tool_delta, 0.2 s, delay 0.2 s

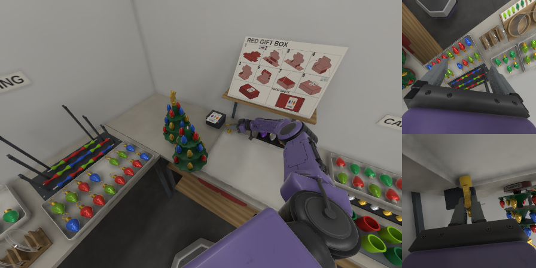R 211 644 695, -68 53 51, -60 -1 -80, 15. L -553 287 107, 1 100 0, -96 0 -27, 94. Base. Head -28 46. Camera 711, 0 72 69, 100 0 0

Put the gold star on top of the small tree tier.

R505558474500500500485 L501500500 B500500500 E500499
